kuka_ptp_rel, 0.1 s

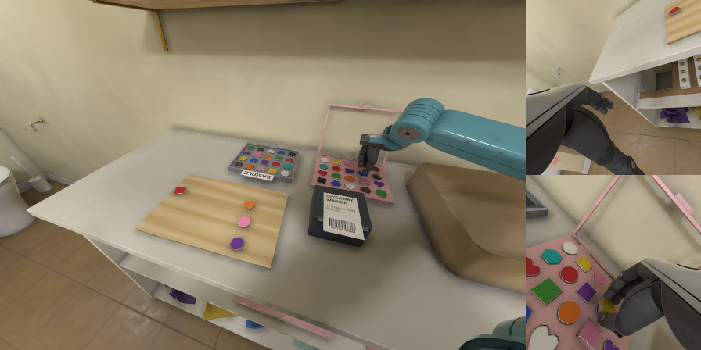R joints 109 91 -87 112 59 -76 61, 504 -525 51, 1 -1 -100, 79 -61 2, 20, tips 16 30 124, 23 64 125, 6 67 125. L joints 53 112 -30 141 81 -54 48, 418 363 84, 0 0 -100, -100 0 0, 96, tips 15 12 123, 21 -106 124, 4 -106 125. Torso joints 157. Base. Head -24 38. Camera 217 -35 380, 72 -32 -62, -41 -91 0

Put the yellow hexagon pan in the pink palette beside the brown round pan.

R: PTP_REL {A1 -0.62, A2 1.21, A3 -0.09, A4 -0.64, A5 -0.29, A6 0.68, A7 0.13}
R: GRIP(5.1)
L: PTP_REL {A1 -0.05, A2 -0.06, A3 0.02, A4 -0.05, A5 -0.02, A6 -0.03, A7 -0.01}
